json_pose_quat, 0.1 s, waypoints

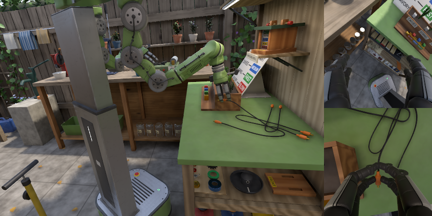R 355 -508 110, 10 -24 -97, -92 -39 0, 0, tips 19 -3 146, 18 6 148, -18 12 146, -18 -12 146. L 550 222 228, 37 -46 -80, -39 -86 32, 126, tips 18 74 147, 18 -74 147, -18 -74 147, -18 74 147. Base. Camera -488 -891 451, 65 66 -38, 68 -72 -9
{"right": {"position": [0.355, -0.508, 0.110], "rotation": [0.073, 0.827, -0.546, 0.107], "gripper": 0.000, "thumb": [0.019, -0.003, 0.146], "index": [0.018, 0.006, 0.148], "middle": [-0.018, 0.012, 0.146], "ring": [-0.018, -0.012, 0.146]}, "left": {"position": [0.550, 0.222, 0.228], "rotation": [0.210, 0.937, -0.154, 0.232], "gripper": 0.126, "thumb": [0.018, 0.074, 0.147], "index": [0.018, -0.074, 0.147], "middle": [-0.018, -0.074, 0.147], "ring": [-0.018, 0.074, 0.147]}, "base": [0.000, 0.000, 0.000]}

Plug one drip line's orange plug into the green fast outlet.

{"right": {"position": [0.421, -0.468, 0.193], "rotation": [0.136, 0.820, -0.518, 0.203], "gripper": 0.001, "thumb": [0.018, 0.027, 0.124], "index": [0.018, -0.039, 0.111], "middle": [-0.018, -0.031, 0.116], "ring": [-0.018, 0.031, 0.116]}, "left": {"rotation": [0.210, 0.937, -0.155, 0.230]}}
